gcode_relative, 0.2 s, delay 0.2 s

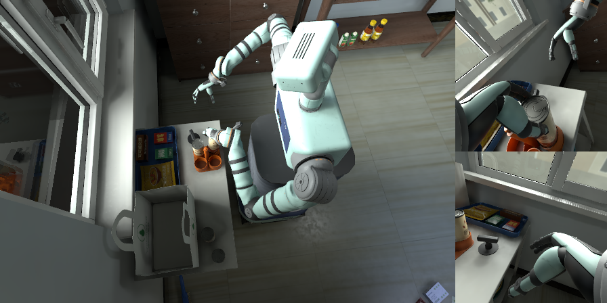R 361 -329 110, 8 49 -87, 99 -15 0, 75, tips 12 -4 105, 18 83 106, 3 83 106. L 333 -122 141, -7 -21 -98, -86 51 -4, 46, tips 13 -9 104, 18 -67 105, 3 -67 105. Base. Camera 341 417 1277, -5 -37 -93, -99 13 0

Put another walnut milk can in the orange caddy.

T1 G91 G1 X0.1 Y0.3 Z0.1 A0.0 B0.0 C0.0 S75.4
T2 G91 G1 X4.8 Y5.5 Z-10.5 A-2.7 B2.4 C-0.1 S30.9
